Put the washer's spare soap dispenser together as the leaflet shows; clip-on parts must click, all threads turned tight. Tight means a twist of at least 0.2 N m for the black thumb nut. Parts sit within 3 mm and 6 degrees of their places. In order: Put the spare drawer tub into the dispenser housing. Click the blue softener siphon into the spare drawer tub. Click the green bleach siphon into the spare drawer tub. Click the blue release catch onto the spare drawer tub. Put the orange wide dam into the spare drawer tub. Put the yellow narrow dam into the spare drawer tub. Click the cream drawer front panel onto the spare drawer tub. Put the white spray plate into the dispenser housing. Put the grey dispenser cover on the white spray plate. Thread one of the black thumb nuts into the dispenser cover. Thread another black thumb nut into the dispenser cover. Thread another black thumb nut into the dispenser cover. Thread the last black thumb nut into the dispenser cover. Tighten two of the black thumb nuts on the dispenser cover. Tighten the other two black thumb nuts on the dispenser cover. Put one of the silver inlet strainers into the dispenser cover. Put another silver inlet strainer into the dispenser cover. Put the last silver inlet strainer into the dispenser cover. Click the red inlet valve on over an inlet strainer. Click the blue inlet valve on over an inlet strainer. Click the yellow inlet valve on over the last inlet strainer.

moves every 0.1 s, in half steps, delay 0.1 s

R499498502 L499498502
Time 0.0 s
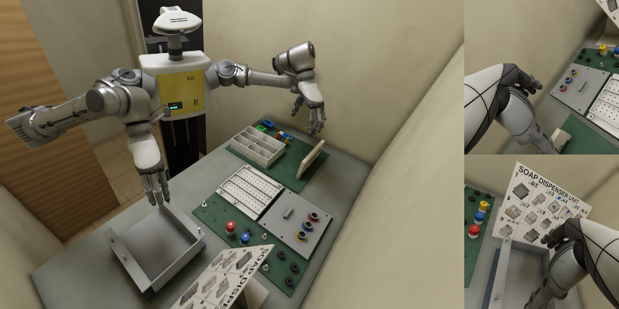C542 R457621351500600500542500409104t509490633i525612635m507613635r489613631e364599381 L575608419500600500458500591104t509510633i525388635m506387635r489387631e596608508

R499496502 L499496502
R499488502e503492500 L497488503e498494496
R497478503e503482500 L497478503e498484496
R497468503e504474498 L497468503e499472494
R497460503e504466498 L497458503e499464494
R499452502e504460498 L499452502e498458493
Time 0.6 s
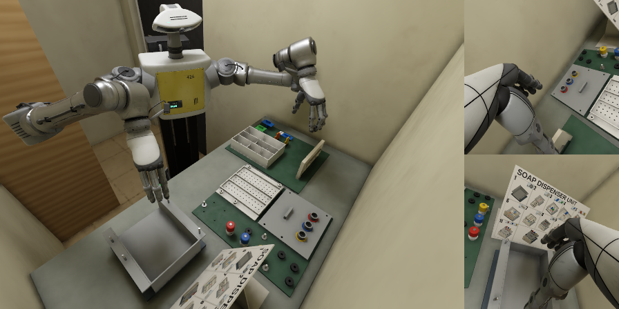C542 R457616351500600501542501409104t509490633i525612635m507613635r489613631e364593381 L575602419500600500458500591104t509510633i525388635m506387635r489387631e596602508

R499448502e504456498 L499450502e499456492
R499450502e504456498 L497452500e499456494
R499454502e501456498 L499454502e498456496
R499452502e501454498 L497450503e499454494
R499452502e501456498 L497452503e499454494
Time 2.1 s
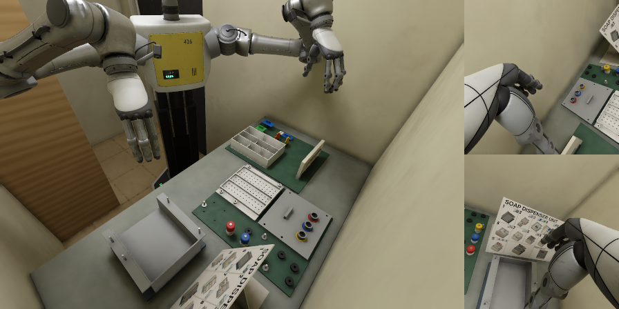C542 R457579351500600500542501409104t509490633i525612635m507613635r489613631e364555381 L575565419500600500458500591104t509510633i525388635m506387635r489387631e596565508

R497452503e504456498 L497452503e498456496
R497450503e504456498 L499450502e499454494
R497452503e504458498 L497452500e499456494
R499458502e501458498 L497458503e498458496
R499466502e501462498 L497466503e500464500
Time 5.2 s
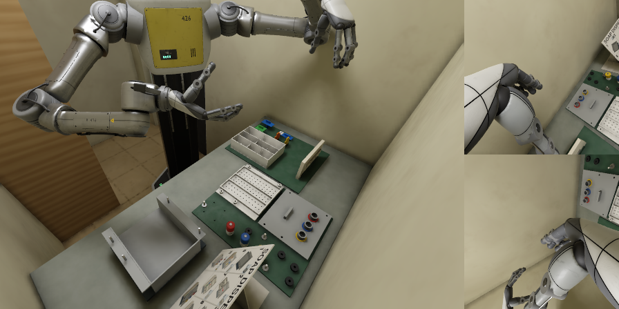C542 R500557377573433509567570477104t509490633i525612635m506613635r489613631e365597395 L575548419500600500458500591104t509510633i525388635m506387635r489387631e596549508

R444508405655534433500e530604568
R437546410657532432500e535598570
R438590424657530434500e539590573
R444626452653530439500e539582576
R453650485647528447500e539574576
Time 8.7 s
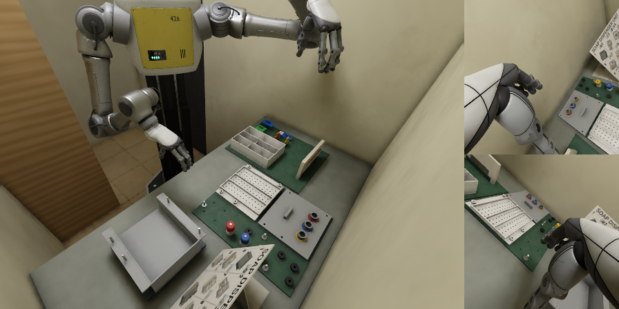C542 R451639390508600496588492453104t509490633i525612635m506613635r489613631e365641442 L554548404500600500463500593104t509510633i525388635m506387635r489387631e579548491

B502437474
B502433473
B502432472
B502434473
B502437474
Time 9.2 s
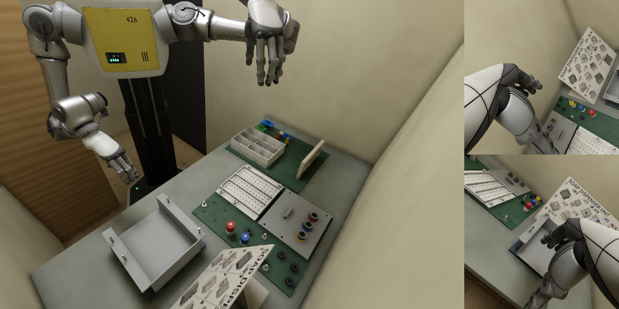C542 R407639375507600495583491445104t509490633i525612635m506613635r489613631e327641435 L511548378500600500472500596104t509510633i525388635m506387635r489387631e545548464

B502443476
B502450479
B501460483
B501471488
B501482493
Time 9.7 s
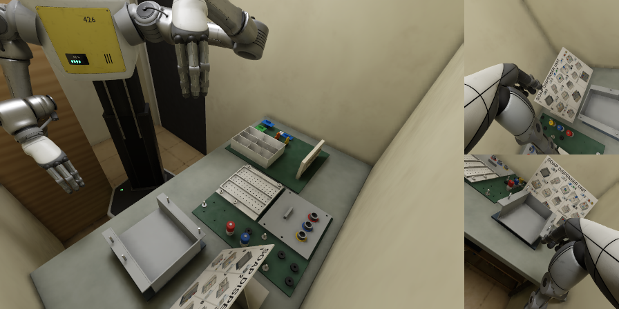C542 R374639366508600495579491439104t509490633i525612635m506613635r489613631e300641432 L478548363500600500479500598104t509510633i525388635m506387635r489387631e519548446

hold
hold
hold
hold
hold
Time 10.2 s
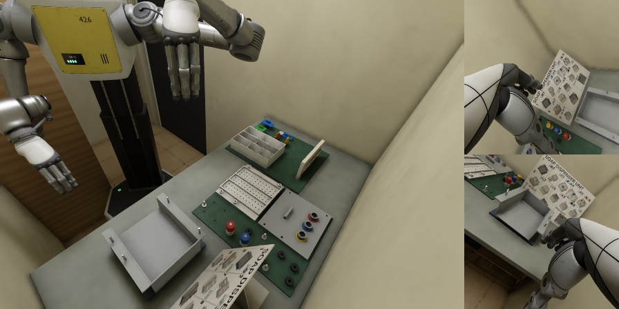C542 R374639366507600495578492439104t509490633i525612635m506613635r489613631e298641432 L478549362500600500479500598104t509510633i525388635m506387635r489387631e517548445

hold
hold
hold
hold
hold
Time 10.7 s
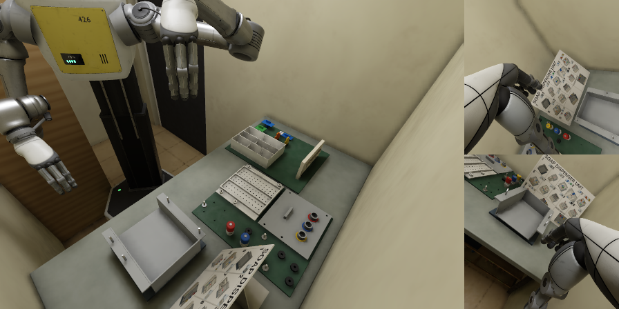C542 R373639366507600495578491438104t509490633i525612635m506613635r489613631e298641432 L477548362500600500479500598104t509510633i525388635m506387635r489387631e517549445

hold
E512500
E539499
E573499
E600498
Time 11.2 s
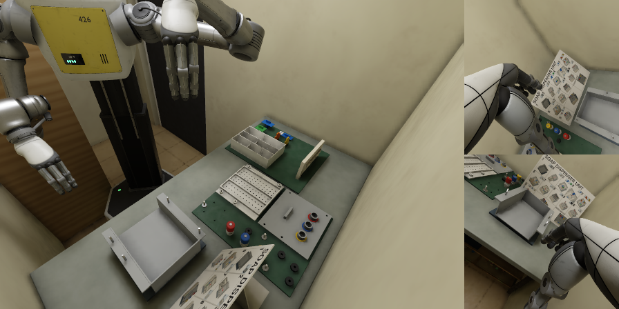C542 R373639366507600495578491438104t509490633i525612635m506613635r489613631e298641432 L477548362500600500479500598104t509510633i525388635m506387635r489387631e517549445

E611498
E602498
E573499
hold
hold
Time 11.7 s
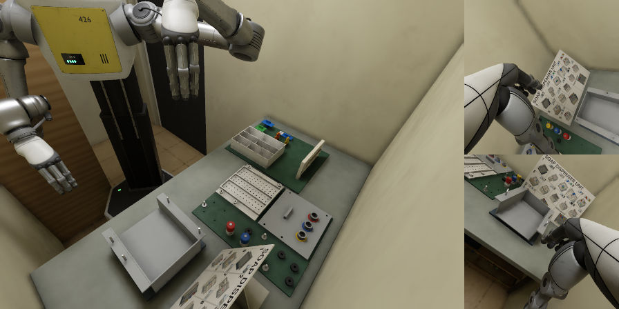C542 R373639366507600495578491439104t509490633i525612635m506613635r489613631e298641432 L477548362500600500479500598104t509510633i525388635m506387635r489387631e517549445

hold
hold
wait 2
R496498500 L497498504
R489498497t501503501i500496501m500496500r500496500 L504498507t501496501i500504501m500504500r500504500e506492511
R476500490t501507501i500493501m500493500r500493500e486496494 L516502517t501493501i500507501m500507500r500507500e512484535
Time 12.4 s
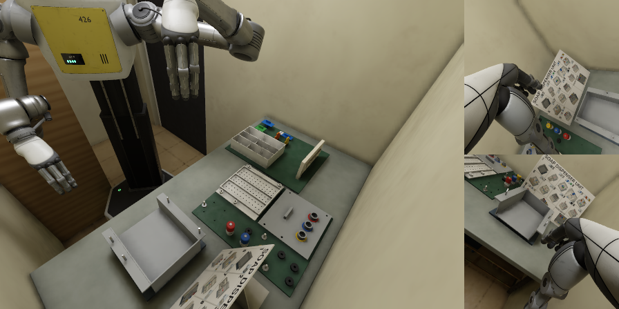C542 R373639366507600495578491438104t509491633i525611635m506612635r489612631e297641431 L478549363500600500479500598104t509509633i525389635m506388635r489388631e518548446

R456504478t502510501i500491500m500490500r500490500 L541518539t501491500i500509500m500510500r500510500e524482580
R443506469t502510500i500491499m500490500r500490500 L567538562t502491500i500509500m500510500r500510500e531502613
R452512478t501509499i500491499m500490500r500490500e476490497 L578558574500502500500t502490500i500510500m500510500r500510500e525522627
R471514488t501509500i500490500m500490500r500490500e480496504 L575568573500504500500t502490500i500510500m500506500r500505500e514530624
R483516493t501509500i500490500m500489500r500490500 L573574572500506500500t500487500i500506500m500504500r500505500e505566606
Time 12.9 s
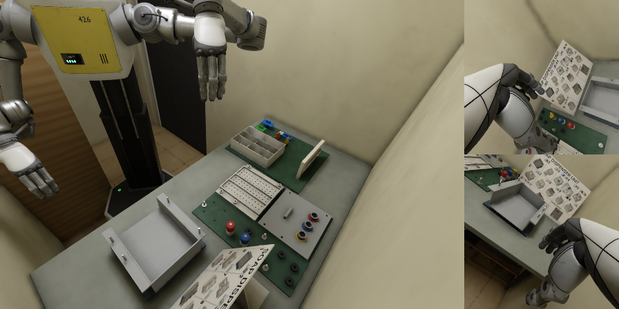C542 R362641360507600495578491439072t511507634i525595635m506595635r489595631e290639432 L494560377500600499481501598072t511493634i525406636m506404635r489403631e524549475

Rt502510500i500490500m500489500r500489500 L572578575502512499500t500501500i500498500m500501500r500502500e494594591
Rt502510500i500490500m500489500r500489500 L573584581504518498500t500501500i500499500m500504500r500504500e485604590
Rt502510500i500489500m500490500r500489500 L576590591504526498500t500490500i500506500
Rt502509500i500495500m500495500r500495500 L582602606503534501500t502471496i499516499m500507499
R496498502t500502500i500496500m500495500r500495500 L585608620503540501500t500502500i500499500m500501500
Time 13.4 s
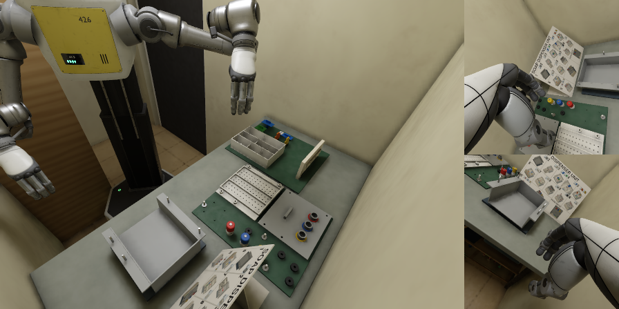C542 R361643359507600495578491438041t514522634i525579635m506579635r489579631e288639432 L515583400499600499501501600049t514477634i524414636m506409635r489408631e518577502

Rt500503500i500497500 L581614627504542498500t498509500i500498499m500503500r500504500
Ri500498500m500499500 L576614629504542498500t497516501i501493500m500498501r500501500
Rt501515497i499492499m500496499 L571614630504542498500t499507500m500498500r500499500
Rt500501500i500499500m500499500 L566614632504542500500e454538558
Rt500498500 L561614635503542501500
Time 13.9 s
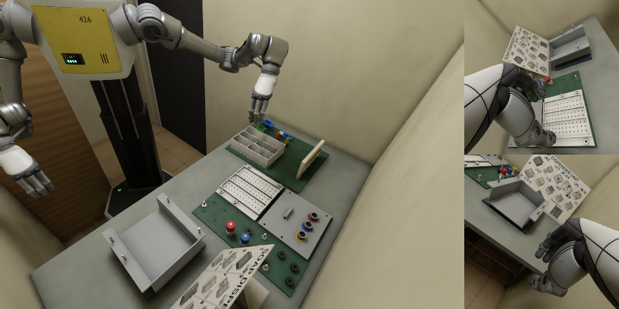C542 R361643359507600495578491438026t515531633i524572635m506574635r489576631e288639432 L536613434500600499538501592065t512489634i525409636m506409635r489408631e504592524

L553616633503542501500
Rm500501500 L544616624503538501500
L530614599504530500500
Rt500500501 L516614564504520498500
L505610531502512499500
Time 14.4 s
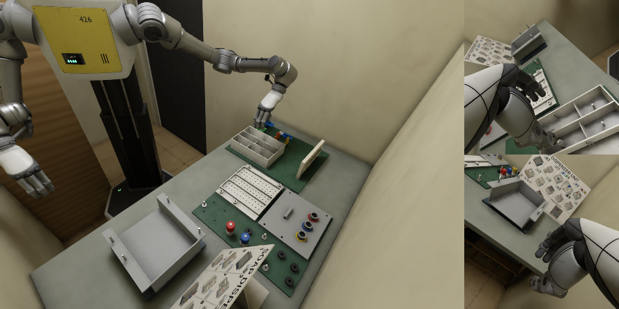C542 R361643359507600495578491438033t515526634i525575635m506576635r489576631e288639432 L548643462500600499563501577065t512490634i525409636m506408635r489408631e497597531

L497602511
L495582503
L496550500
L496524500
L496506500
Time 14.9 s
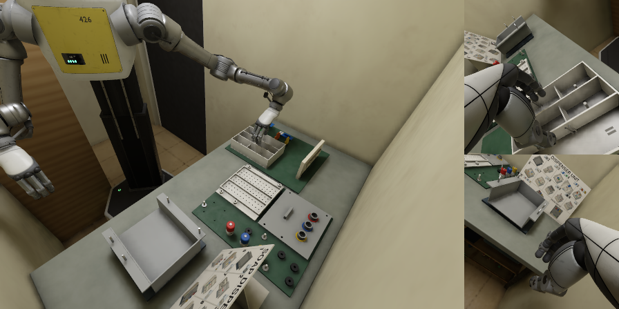C542 R361643359507600495578491438033t514526635i525575635m506576635r489576631e288639432 L548661464500600500565501576065t512490634i525409636m506408635r489408631e495603527

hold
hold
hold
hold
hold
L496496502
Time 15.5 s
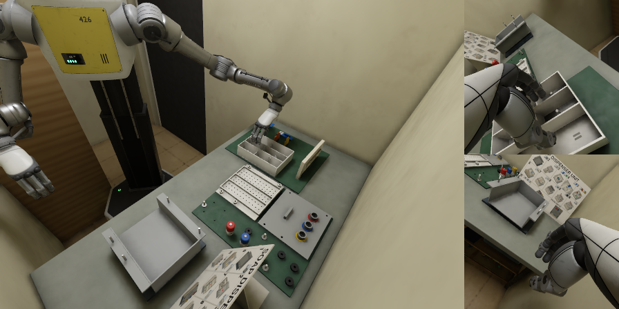C542 R361643359507600495578491438033t514526635i525575635m506576635r489576631e288639432 L547661464500600500565500576065t512490634i525409636m506408635r489408631e495603527

hold
L496496502
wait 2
L504498491
L511498478
L526496455
L535496438502500499500
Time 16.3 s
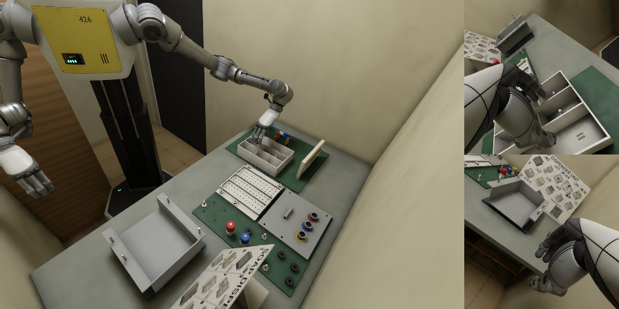C542 R361643359507600495578491438033t514526635i525575635m506576635r489576631e288639432 L549661460500600500565500576065t512490634i525409636m506408635r489408631e498603522

L530498446
L518498466
R497498504 L507496487
hold
hold
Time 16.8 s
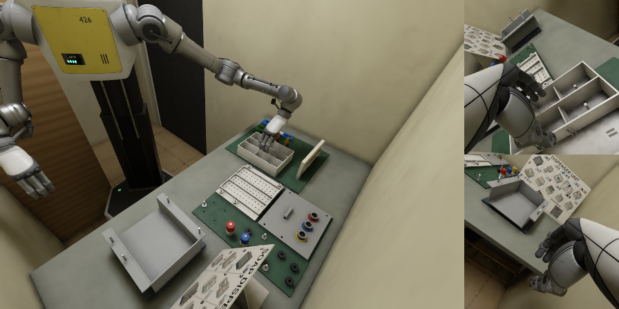C542 R361643359507600495578491438033t514526635i525575635m506576635r489576631e288639432 L555661450500600501565500576065t512490634i525409636m506408635r489408631e502602513

hold
L497508504500498500500
L497518504
L497532504
L498542501
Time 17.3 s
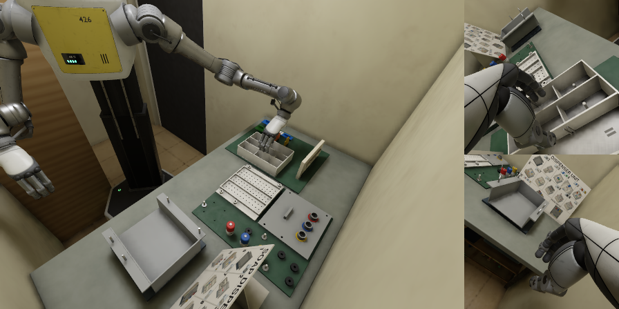C542 R361643359507600495578491438033t514526635i525575635m506576635r489576631e288639432 L555664450500600501565500576065t512490634i525409636m506408635r489408631e502604512

L498536501
L498522501499500498500
L496510502
hold
hold
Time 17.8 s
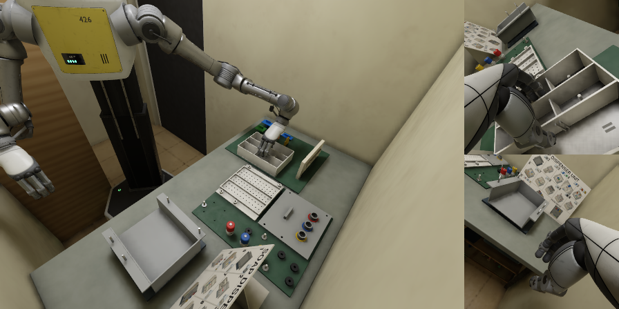C542 R361643359507600495578491438033t514526635i525575635m506576635r489576631e288639432 L555671450500600500565500576065t512490634i525409636m506408635r489408631e501606510

hold
Lt500498500i500501500m500502500r500502500
Lt501495500i500505500m500505500r500505500
Lr500505500
Lt501496500i500505500m500505500r500505500
Lt501496500i500505500m500505500r500505500
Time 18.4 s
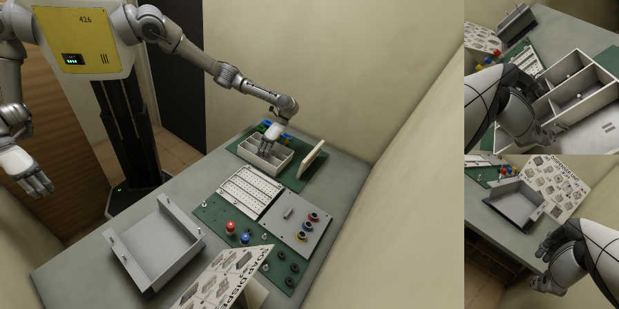C542 R361643359507600495578491438033t514526635i525575635m506576635r489576631e288639432 L555671450500600500565500576056t513485634i525413636m506413635r489413631e501606510

Lt501496500i500505500m500505500r500505500
Lt501496500i500506500m500505500r500505500
Lt501496500i500506500m500505500r500505500
Lt500501500i500501500m501500500r499500500
Lt501488498i499507498m500502499r500502500
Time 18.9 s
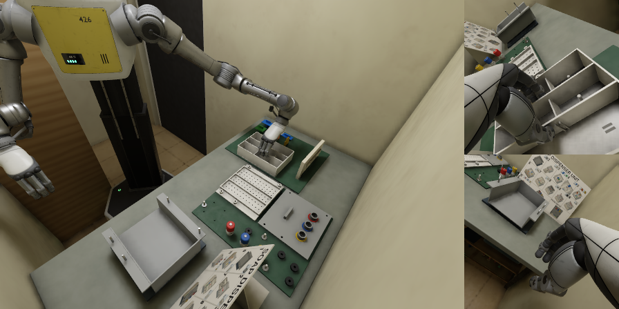C542 R361643359507600495578491438033t514526635i525575635m506576635r489576631e288639432 L555671450500600500565500576047t513482634i525419636m507418635r488419631e501606510

Lt502475495i498513497m500506498r500503499
L499496503t503467491i498518496m499509498r500505499
L498484501t503469492r500505499
L498468501t503468491i499520495m500511497
L496432502t503468491
L496398500t503467490
